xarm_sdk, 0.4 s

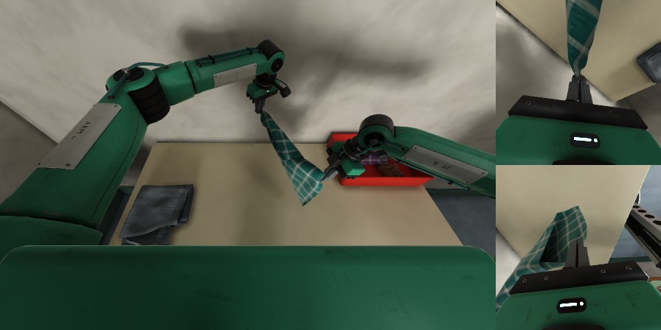R 431 -269 319, -4 25 -97, -99 -16 0, 2. L 712 -46 386, 14 10 -99, -57 82 0, 3. Base. Head 0 54. Camera 129 -3 817, 58 0 -82, 0 -100 0
right.set_servo_cartesian([430.9, -268.8, 319.2, 179.9, 14.4, -81.1])
right.set_gripper_position(15)
left.set_servo_cartesian([712.5, -46.3, 386.0, 179.8, 9.6, -145.5])
left.set_gripper_position(23)
base.move(0.0, 0.0, 0.0)
head.move(0.0, 54.5)

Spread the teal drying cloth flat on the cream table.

right.set_servo_cartesian([427.1, -304.4, 327.7, 180.2, 7.4, -82.0])
right.set_gripper_position(14)
left.set_servo_cartesian([734.7, -92.1, 338.6, 179.8, 11.7, -146.3])
left.set_gripper_position(15)
base.move(0.0, -0.1, 0.0)
head.move(-0.1, 54.5)
